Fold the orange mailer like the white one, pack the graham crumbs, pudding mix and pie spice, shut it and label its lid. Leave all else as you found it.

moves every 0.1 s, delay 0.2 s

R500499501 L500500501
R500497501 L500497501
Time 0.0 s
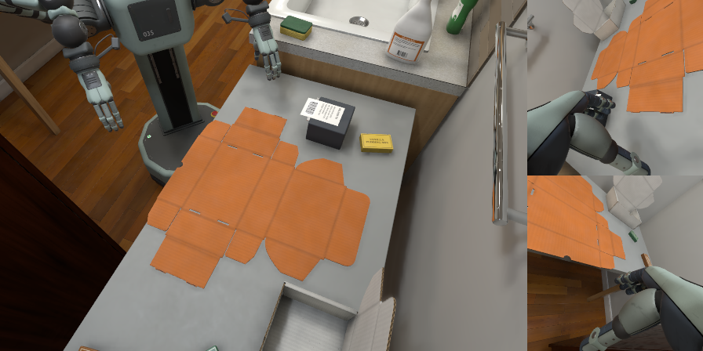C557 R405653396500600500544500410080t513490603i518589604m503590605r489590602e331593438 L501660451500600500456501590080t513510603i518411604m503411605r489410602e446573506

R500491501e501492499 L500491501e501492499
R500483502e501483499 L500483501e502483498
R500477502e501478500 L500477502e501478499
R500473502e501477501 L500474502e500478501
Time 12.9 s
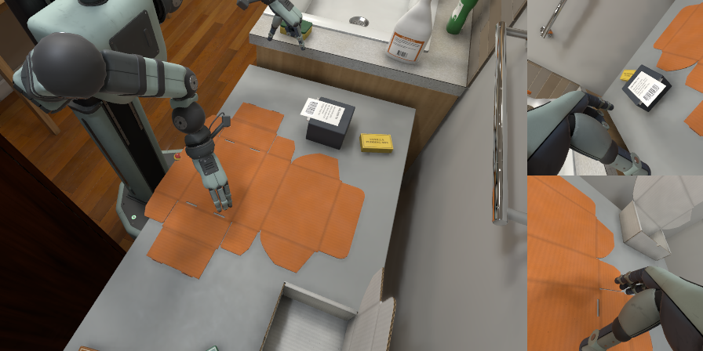C557 R474672351497600504547505412080t513490603i518589604m504589605r489590602e432575344 L517636448500600500409500541061t513511603i513411604m505463563r492466556e439549454

Ri496500500m502465461r502455458
Rm502485470r501477462
Rr501495479
Rm500499495
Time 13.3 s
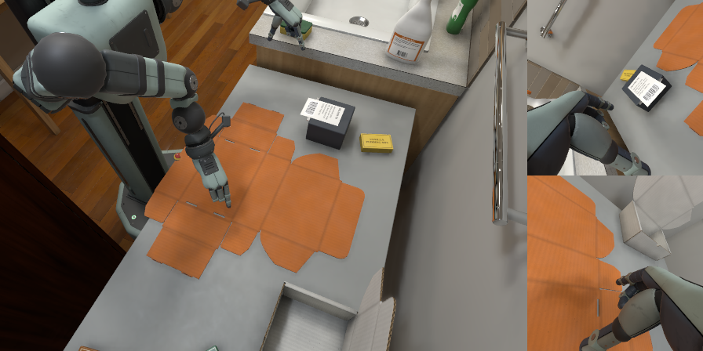C557 R474672351497600504547505412061t513490603i513588604m505538568r491534565e432575344 L517636448500600500409500541061t513511603i513411604m505463563r491466555e439549454

Rm500499498r501500495
Rr500501496
hold
R496500496501502500500t500508501i500496501
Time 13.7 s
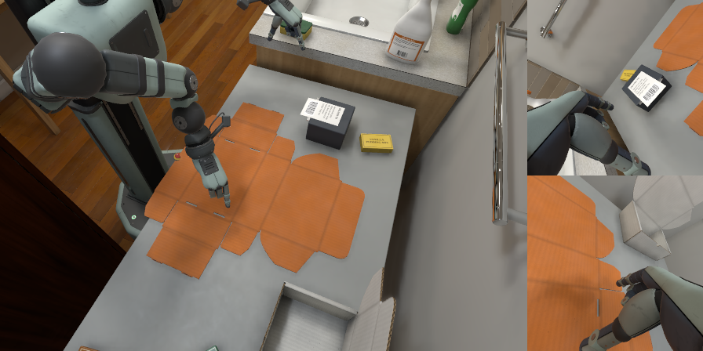C557 R474672351497600504547505412060t513490603i513588604m505537563r492533556e432575344 L517636448500600500409500541061t513511603i513411604m505463563r491466555e439549454

R489500487501506500500t500511497i500493500
R484500480501508500500t500513492i500491495e486504483
R483500478502508500500t500512488i500491490
R483500478502508501500t500510489i500491487
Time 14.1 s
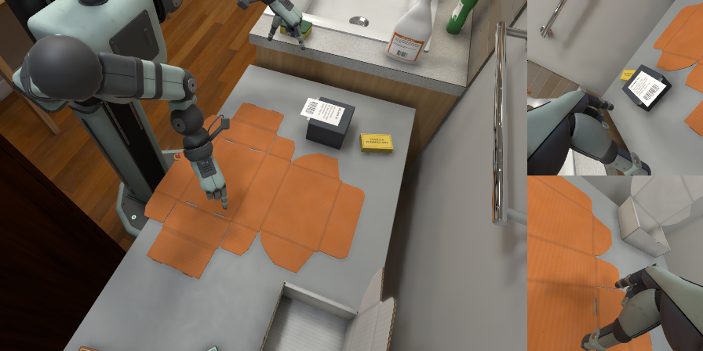C557 R472672347498600506542506409047t513499603i513581606m505536562r491534555e428575340 L517636448500600500409500541061t513511603i513411604m505463563r491466555e439549454

R483500479502508501500t500505494i500494492e485495491
R484500479502509500500t500503497i500497495e485494494
R484499479502509500500t500501500i500499500e484499490
R484499479502508501500t500508499i501493498m500500498r500500498e483503487
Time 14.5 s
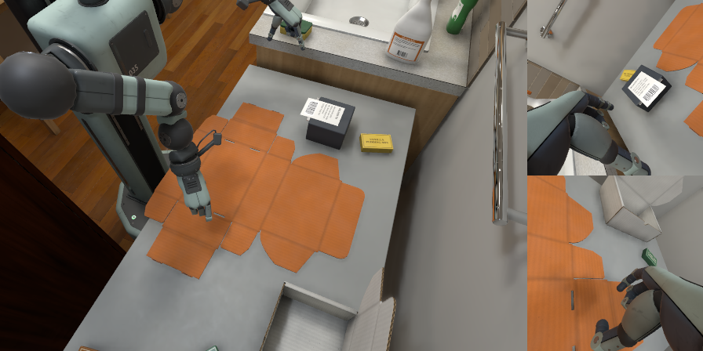C557 R464673336498599510528510405030t513510591i513569592m505536562r491534555e420574334 L517636448501600500409501541061t513511603i513411604m505463563r491466555e439549454

R484500479501508501500t500501500i500498499m500501500r500500501e483504487
R484500479501508500500t500503499i500496498m500500499r501500500
R484500479502508500500t500497500i500503500m500500501r500500501
R484500479502509500500
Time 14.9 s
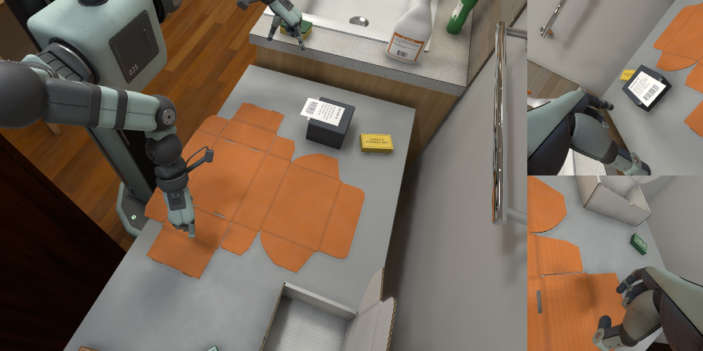C557 R458673327498599512517512402024t513514591i513566591m505537562r492534555e412576329 L517636447500600500409500541061t513511603i513411604m505463563r491466555e439549454

R484500480502509501500t500497500
R485501481501508501500
R487503483501508500500
R489507486501507500500
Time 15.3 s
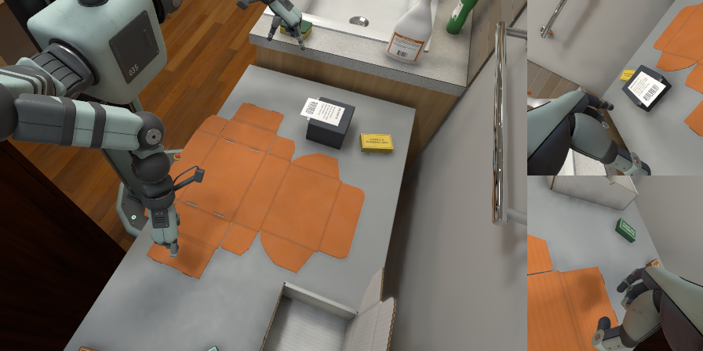C557 R451673318500599516504516401028t513511590i513568591m505537562r492534555e404578324 L517636447501600500409500541061t513511603i513411604m505463563r491466555e439549454

R491513488
R493518491500501500500
R496523496
R498519499
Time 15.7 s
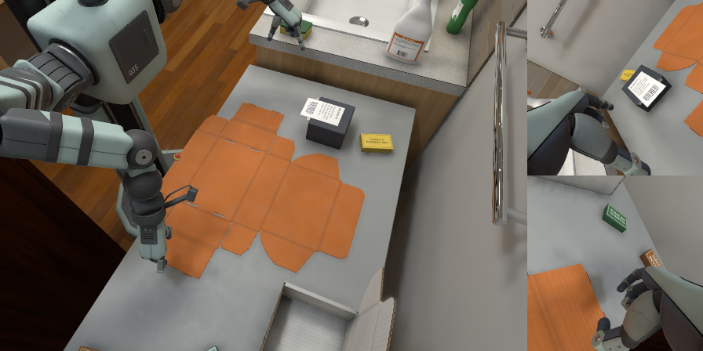C557 R446679311501598517496517402028t513511590i513568591m505537562r492534555e401582321 L517636447501600500409500541061t513511603i513411604m505463563r491466555e439549454

R500508501
hold
hold
hold
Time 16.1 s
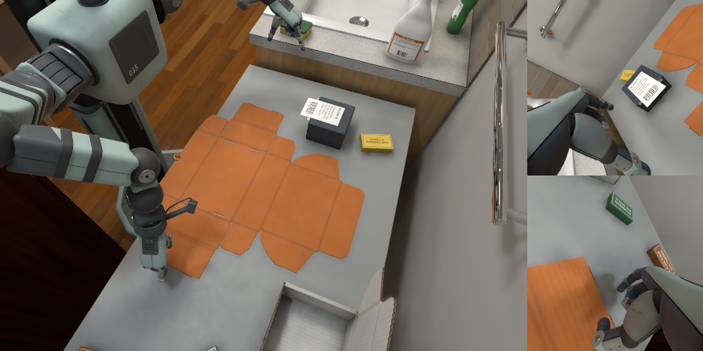C557 R446684310501598517496517402028t513511590i513568591m505537562r492534555e404585320 L517636447500600500409500541061t513511603i513411604m505463563r491466555e439549454

R499499501
hold
hold
R500499502
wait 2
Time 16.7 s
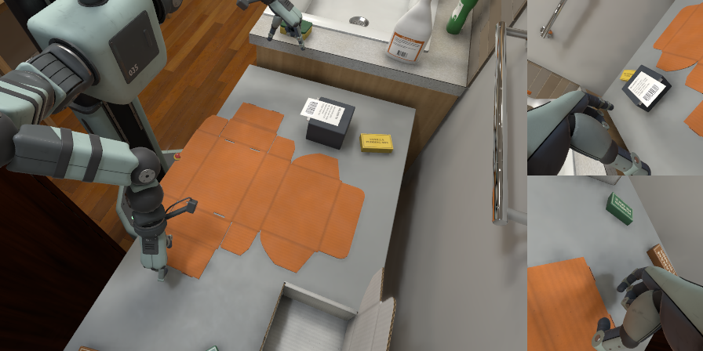C557 R446684310501598517496517402028t513511590i513568591m505537562r492534555e404585320 L517636447501600500409500541061t513511603i513411604m505463563r491466555e439549454

hold
L499501501
L499504501500498502500
L498511501501495504500e508501500
L498520500501493506500e513501502
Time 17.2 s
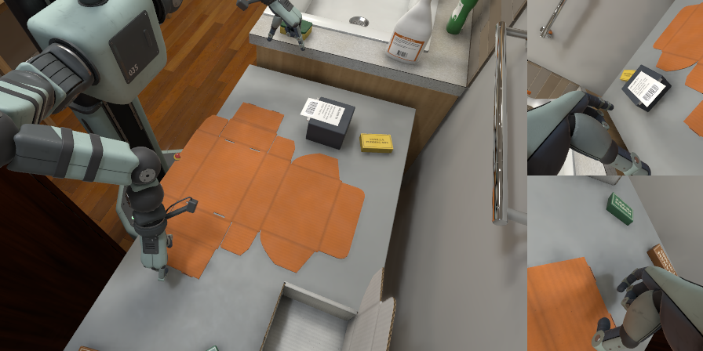C557 R446684310501598517496517402028t513511590i513568591m505537562r492534555e404585320 L517637447499600500408499539061t513511603i513411604m505463563r491466555e439550454

L496527499502490508500e518503502
L494532499503487510500e521504501
L491534498503484511500e524505501
L489536497504482510500e527507502
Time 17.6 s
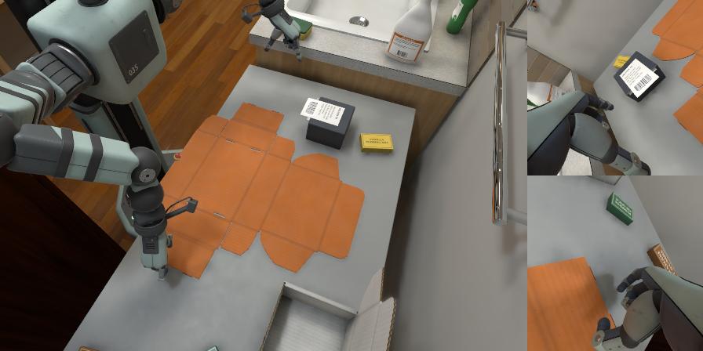C557 R446684310501598517496517402028t513511590i513568591m505537562r492534555e404585320 L515649447487599502404486525061t513511603i513411604m505463563r491466555e446550455

L487536496505480508500e529509502
L485534495505479507500e529511503
L484530495505478505500e530513503
L484525494504478502500e530514504
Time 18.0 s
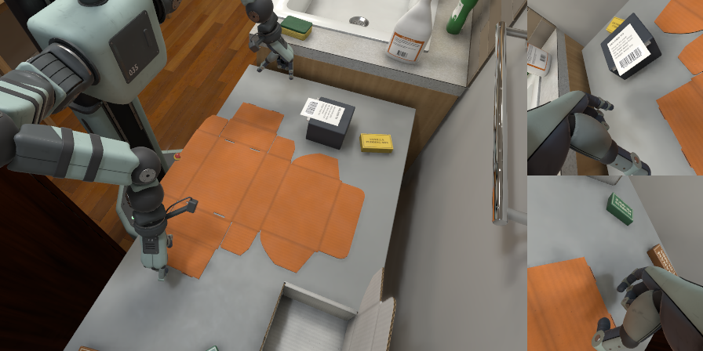C557 R446684310501598517496517402028t513511590i513568591m505537562r492534555e404585320 L509665444472596502404472494061t513511603i513411604m505463563r491466555e458554456

L485519493503477499500e530515504
L486513494503477498500e528516505
L488508494502478496500e525517505
L491504495501480495500e523516505
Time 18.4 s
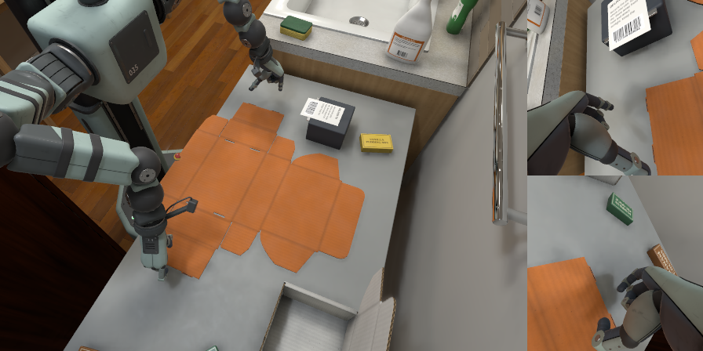C557 R446684310501598517496517402028t513511590i513568591m505537562r492534555e404585320 L502674441471596497412473461061t513511603i513411604m505463563r491466555e471560459

L493499496500481494500e520515505
L494497497499483494500e518514505
L496496498499485495500e514512504
L497495499499488495500e511510503
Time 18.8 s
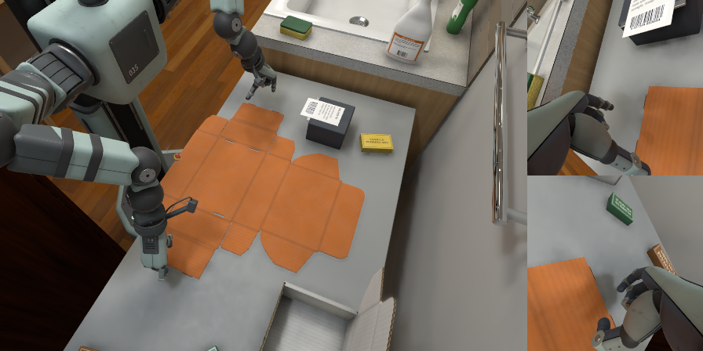C557 R446684310501598517496517402028t513511590i513568591m505537562r492534555e404585320 L499674438481598490425479437061t513511603i513411604m505463563r491466555e480567462

L498496501500492496500e508508502
L499498501500495498500e505505501
hold
hold
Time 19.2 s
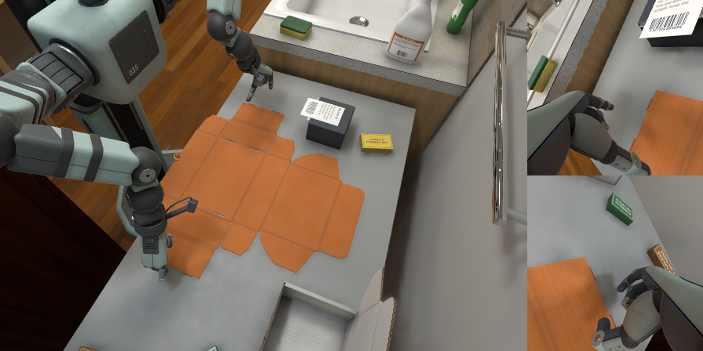C557 R446684310501598517496517402028t513511590i513568591m505537562r492534555e404585320 L499673437488599487434483427061t513511603i513411604m505463563r491466555e483570463

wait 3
L499499502
hold
L499499502
hold
hold
L500505501t500499500i500501500
L499511502t500495501i500504501
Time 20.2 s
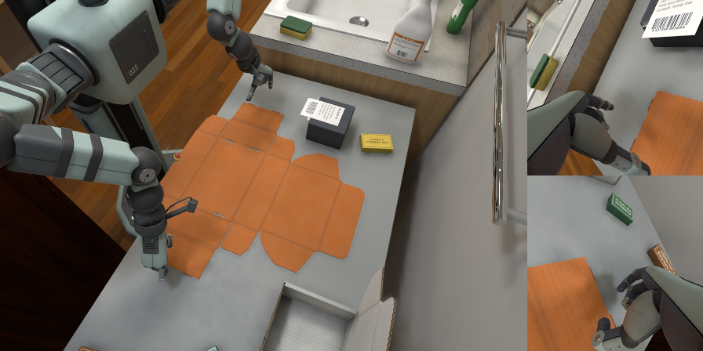C557 R446684310501598517496517402028t513511590i513568591m505537562r492534555e404585320 L499673437488599487434483427061t513511603i513411604m505463563r491466555e483570463

L499513501t500492501i500507501
L499512501t500491497i500509496
L500512501t500490492i500511492
L500512502t500490488i500510488
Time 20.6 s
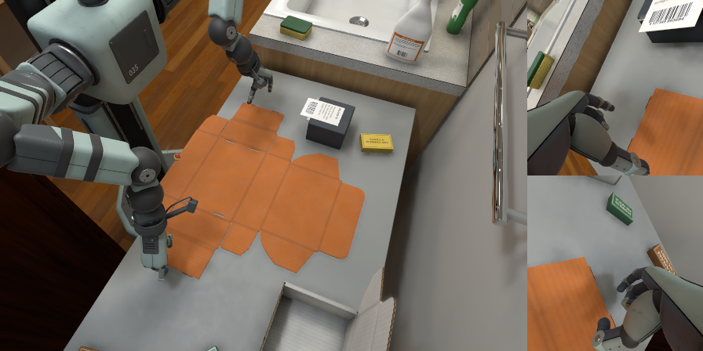C557 R446684310501598517496517402028t513511590i513568591m505537562r492534555e404585320 L499677437488599487434483427051t513504604i513417605m505463563r491466555e485573461

L499512502t500490489i500509490
L499512501t500494499i500505499m500500499
Lt499500499i499499499m499500500
L500502501t500499498i500501499
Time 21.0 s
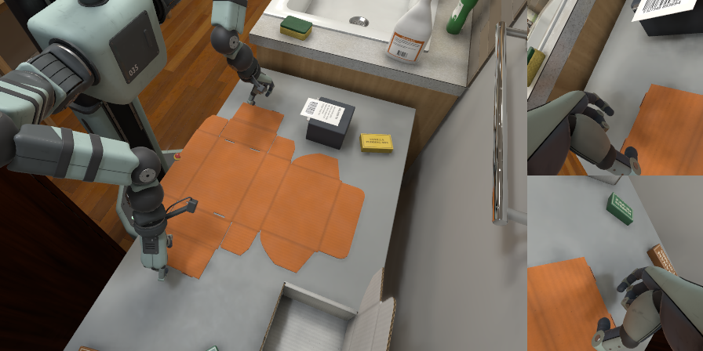C557 R446684310501598517496517402028t513511590i513568591m505537562r492534555e404585320 L499683438488599487434483427031t513491593i513431593m505463562r491466555e487577458

Lt500495498i500505498m500500499r500500499
Lt500500498i500499498m501500500r501500500
L499500501t500498499i500501499
R500503501 L499504501t500501499i500499500m500500501r500500501
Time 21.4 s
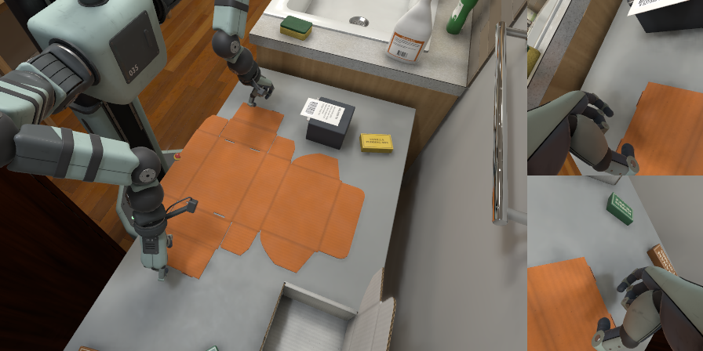C557 R446684310501598517496517402028t513511590i513568591m505537562r492534555e404585320 L499684437488599487434483427027t513488592i513434592m505463562r491466555e487577458

R499508502 L499509500
R499511502 L499511500i500499500
R500510502 L498511500
R500510502 L499511500
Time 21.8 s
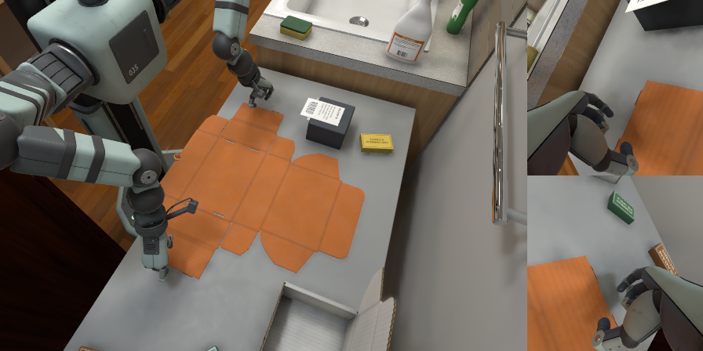C557 R446688311501598517496517402028t513511590i513568591m505537562r492534555e405586319 L499687437488599487434483427028t513489591i513433592m505463563r492466556e488580456

R500509502 L499510500
R500505501 L499506500
hold
hold
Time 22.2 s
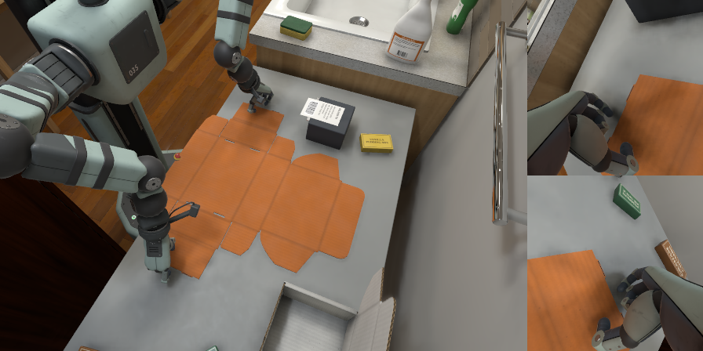C557 R446691311501598517496517402028t513511590i513568591m505537562r492534555e407588319 L498691437488598487434483427029t513489591i513432591m505463563r492466556e489583454

R499501502 L499502501
R499503501i499500500 L500503501
Ri499500501 L499503501i500500501
R499502502
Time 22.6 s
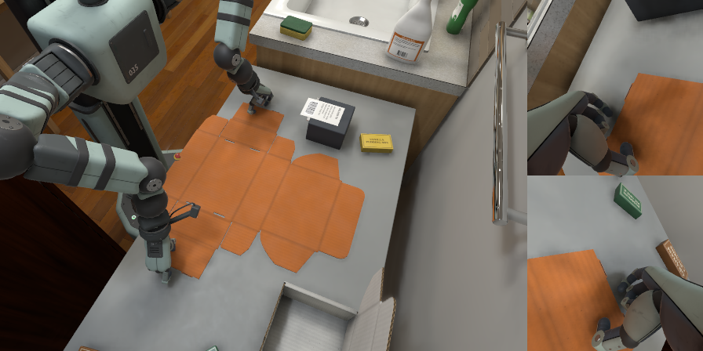C557 R446692311501599517496517402028t513511590i513567590m505537562r492534555e408589319 L498692437489599487434483427028t513489591i513433590m505463563r492466556e489584453

hold
Ri499501502
hold
R500502505 L498502497
R501501508i499501502e504503500 L497502494i499499502
R502501510i499501502 L496502493
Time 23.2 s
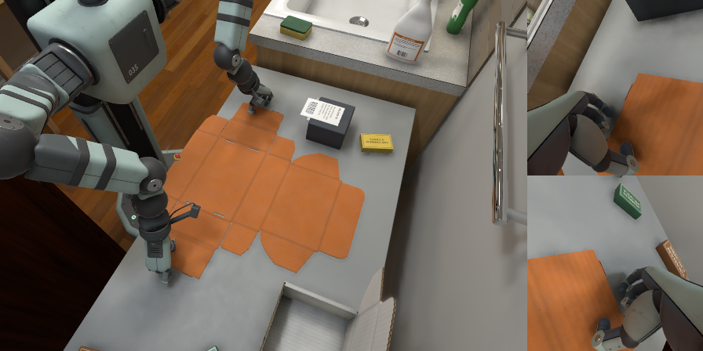C557 R447692311501599516496516401028t513511590i513567591m505537562r492534555e408589319 L498692436489599488434484427028t513489591i513433590m505463563r492466556e489584453

R503502509i499501502 L496501493i499499503
R503502509 L495501492
R502500509 L495500492
R502493508i500499502 L496494494
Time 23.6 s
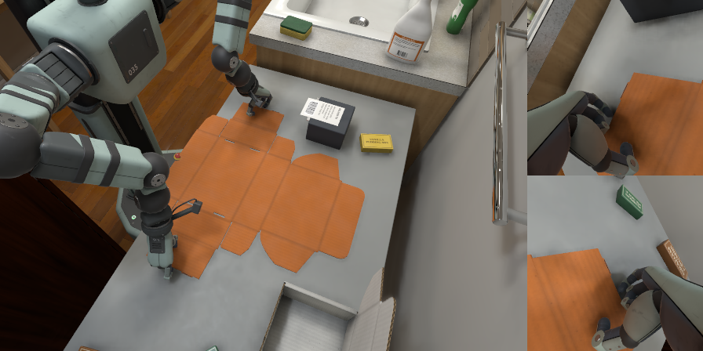C557 R448692313501599516496516401029t513511590i513568591m505537562r492534555e410589320 L497691434489599488434484427029t513489591i513432591m505463563r492466556e488584450

R502486507500500500500i500496501 L497487495500500500500
R502481508499500500500 L497482495i501506499
R502480509499500500500i501492499 L495480493500501499500
R504481512499500500500i501490498 L494481491i502510498
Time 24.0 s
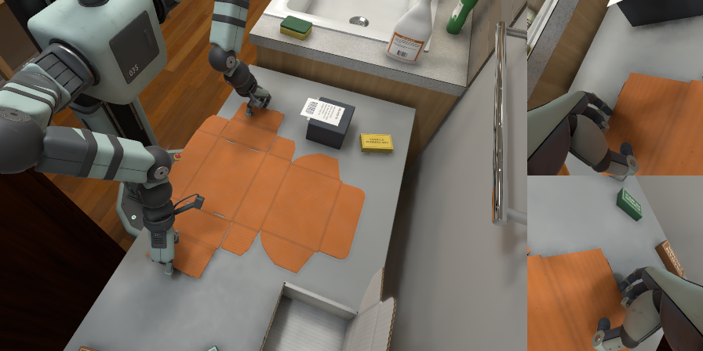C557 R448688315501599516496516401031t513511590i512574594m505537562r492534555e410585322 L497688432490599489434485426032t513489591i512426594m505463563r492466556e486580450

R505482514499499500500i502488497 L494483488500501500500i502512497
R506485516499499500500i502487497 L493485486501500500500i502513497e492495494
R507487518i502485497 L492487484i502514497
R508490520500499500500i502485497 L491490482500501500500i502514497
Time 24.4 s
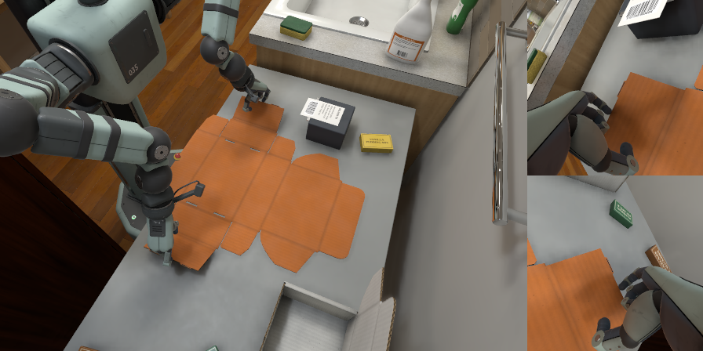C557 R449679319500599513496513401032t513511590i512575592m505537562r492534555e412580326 L495679429491599491434487426032t513489591i512425592m505463563r492466556e482576449

R508493522500499500500i502485497e517487519 L490493480500501500500i502515497
R508497522500499500500i502486498e519488520 L490497479500501500500
R508499522500499500500i501491500e518494516 L490499480500501500500i501509501
R506500522500500500500i500497502e517499513 L489500481500501500500i500503503
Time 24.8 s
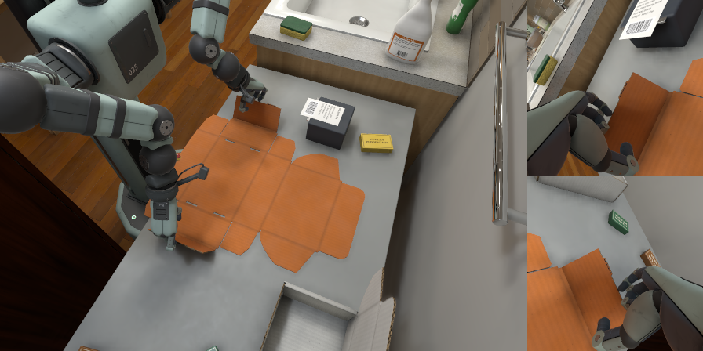C557 R453674326501600510496510401026t513511590i514564588m505537562r492534555e418574333 L493674422493599492434490426026t513489591i514436588m505463563r492466556e477574444

R505500519499500500500i499501503 L490500484501501500500i499499504
R501494509500500500500i499504504 L495494495i499496504
R497487497i499505503 L500488506499500501500i499495503
R495483492501500500500i499506502e482488499 L503483511i499494501
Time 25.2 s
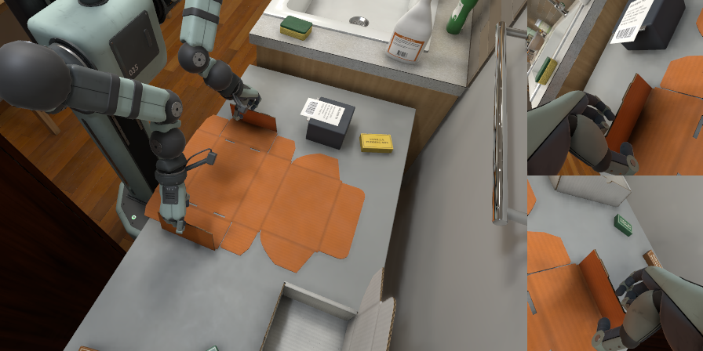C557 R455673333500600509496509400024t513511590i514560590m505537562r492534555e422572338 L489673414494600494433492427025t513489591i514440591m505463563r492466556e473574439

R498484491501499500500i499506500e485486504 L504483510499502501500i499494500
R515490491501493500500 L506488496499514500500
R534498491501486501500 L509495482500526499500
R542502490501483501500 L510497475500531499500
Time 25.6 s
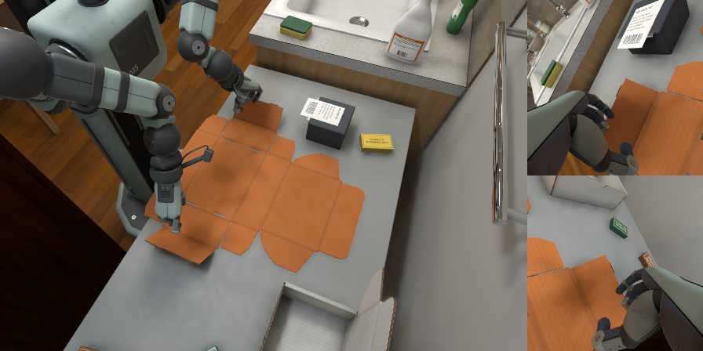C557 R455667329500600510498510401027t513511590i513566592m505537562r492534555e416568338 L491667417493599493430490429028t513489591i513434592m505463563r492466556e472569445

R543502490501483500500 L509497474500532500500
R541501491501483500500 L506497476500532500500
R541501492500482500500 L503498478499532499500
R542501492500482500500 L500499481499532498500
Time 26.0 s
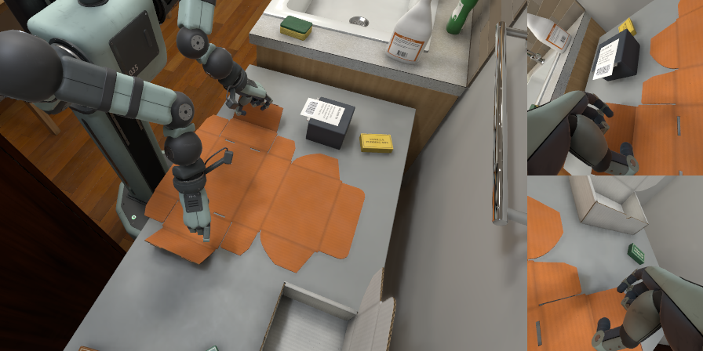C557 R474668324496599512523512403028t513511590i513567591m505537562r492534555e422572339 L495666406491600498405490469028t513489591i513433592m505463563r492466556e470567444

R542501492501483500500 L498500484498532497500
R542501491501483500500 L496501486497531496500
R541501491501483500500 L493502489496531496500e512501514
R541501491501483500500 L491502490496532495500e516503517
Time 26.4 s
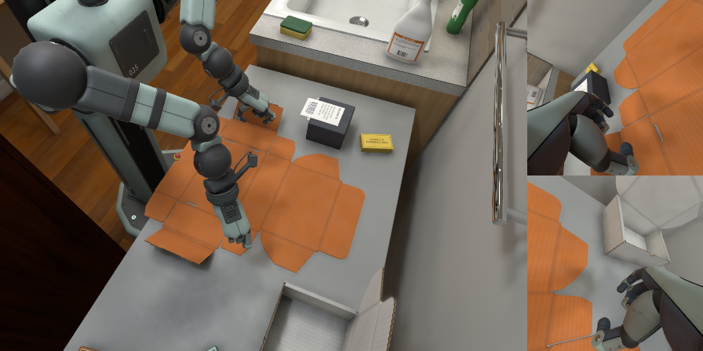C557 R495669320492599511550514415028t513511590i513567591m505537562r492534555e430577340 L495666397495600500403495523028t513489591i513433592m505463563r492466556e471566448

R541501492501483500500 L490503491496531495500
R540502492500482499500 L489504492495531495500
R537504493500483499500 L488504493495531495500
R532510493501486500500 L486504495496531495500
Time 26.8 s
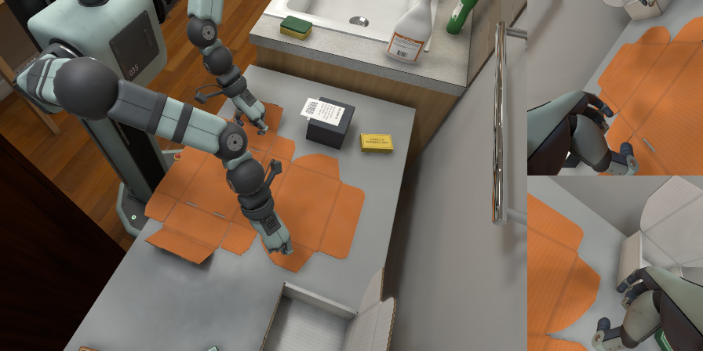C557 R513670316489599510571515432028t513511590i513567591m505537562r492534555e439586343 L491667392501600495425504566028t513489591i513433592m505463563r492466556e478567455

R527517494501489500500 L485505496496532495500
R517529496500494499500 L481507496493530496500
R507537499 L476509498488528497500
R501525501 L470511500483526498500
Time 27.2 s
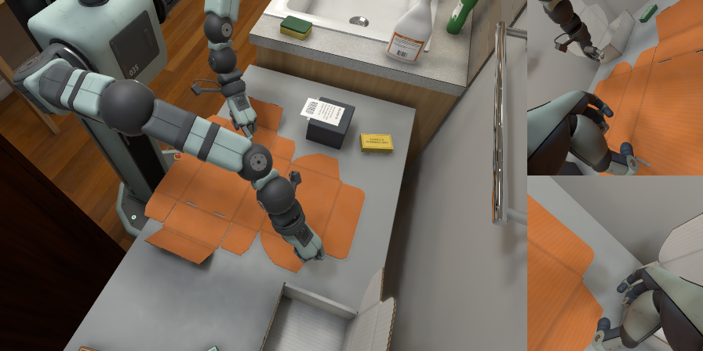C557 R525676313486599509581516444028t513511590i513567591m505537562r492534555e448602346 L485669389504599488459513590028t513489591i513433592m505463563r492466556e487574465

R499507501 L465513503479524499500
L462515505477522499500
L462515506476522499500e520578524
L461515506476522500500
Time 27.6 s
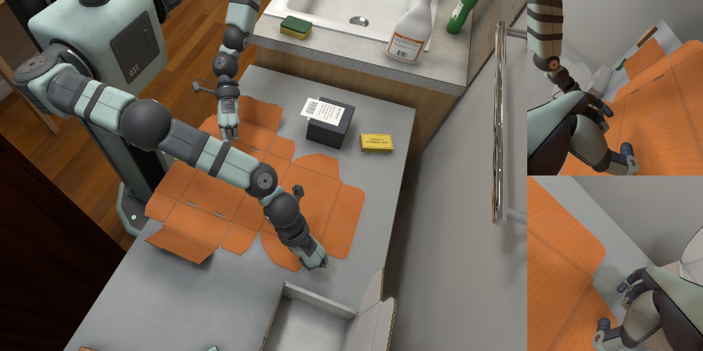C557 R526685313487599509582516445028t513511590i513567591m505537562r492534555e449607346 L469675388495591458499542591028t513489591i513433592m505463563r492466556e501598478

L464514505478520500500
L477509503486513499500
hold
L498499500499501500500
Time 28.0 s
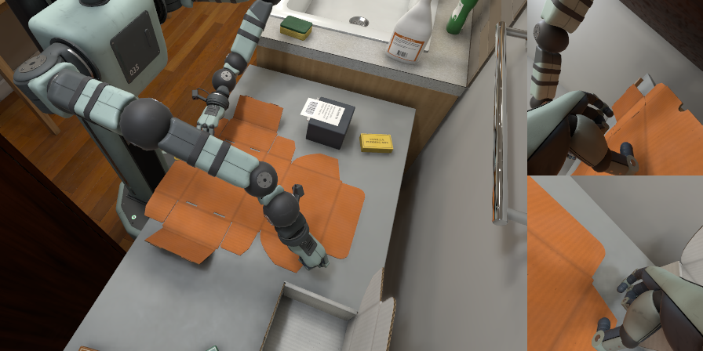C557 R526685313487599509582516444028t513511590i513567591m505537562r492534555e449607346 L455680390481576437520565573028t513489591i513433592m505463563r492466556e504622482

hold
hold
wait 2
L499500499
hold
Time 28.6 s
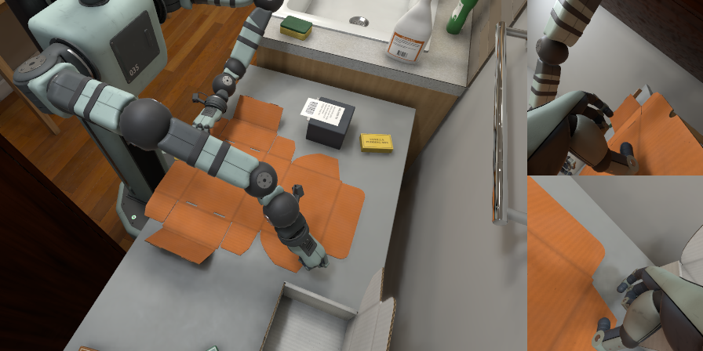C557 R526685313487599509582516444028t513511590i513567591m505537562r492534555e449607346 L455680390480574436522567571028t513489591i513433592m505463563r492466556e504623482

hold
hold
R498504501 L499504501
R497509502 L499508501
R497510502 L499510500
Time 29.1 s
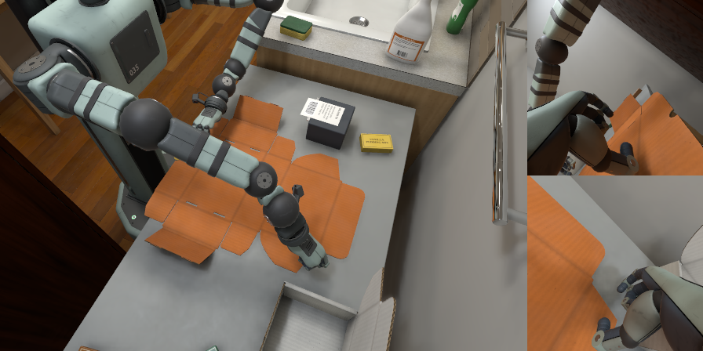C557 R526686313487599509582516444028t513511590i513567591m505537562r492534555e449607346 L455681389480574436522567571028t513489591i513433592m505463563r492466556e504623481

R498510502 L499510500
R497510502 L499510501
R497509503 L499509501
R495505504 L499509501
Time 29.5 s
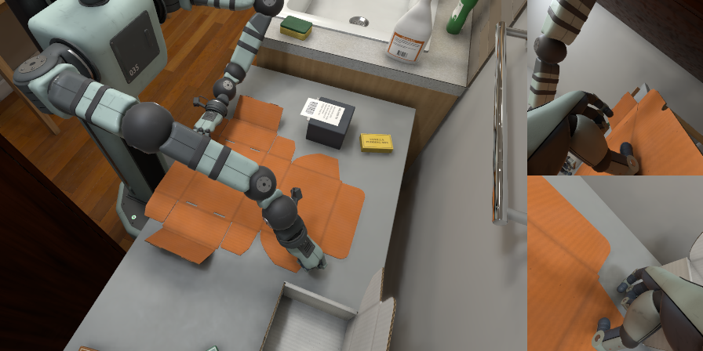C557 R525690313487599509582516444028t513511590i513567591m505537562r492534555e449610346 L455685389480574436522567571028t513489591i513433592m505463563r492466556e503627480

R494502505
R493502505
R492501505 Lt501504500
R492501505
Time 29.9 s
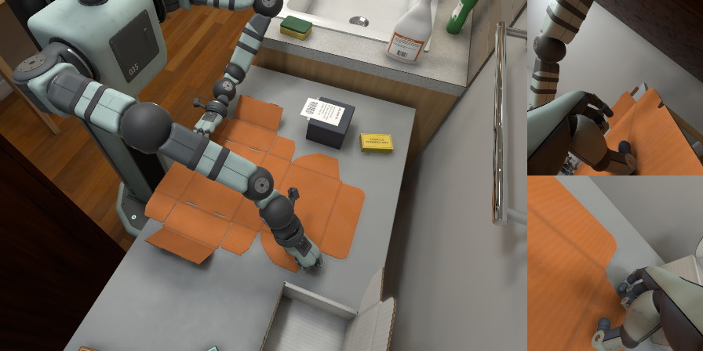C557 R524692315488599508582515444028t513511590i513567591m505537562r492534555e448608345 L455685390480575437522566571026t512486591i513433592m505463563r492466556e503626480

R491500506 Lt501505500
R492492505500500500500
R492483505499500499500i501493500 Lt501506500
R493476505498500498500i502490500
